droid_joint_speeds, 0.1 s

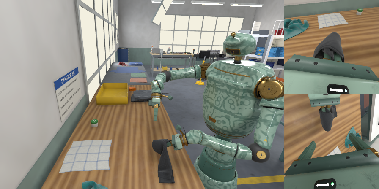R joints 82 29 -81 88 103 -73 -77, 555 -39 1053, 22 47 -85, 37 77 52, 110. L joints 23 18 -46 96 2 -40 32, 544 36 915, 83 -41 -39, -52 -82 -24, 4. Torso joints 396. Base. Camera 911 684 1518, -33 -87 -36, -94 34 2

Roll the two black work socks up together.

[0.00, 0.00, 0.00, 0.00, 0.00, 0.00, 0.00, 0.00, 0.13, 0.10, -0.23, -0.01, -0.18, -0.04, -0.32, 1.00, 0.000, 0.000, 0.000, 0.00]
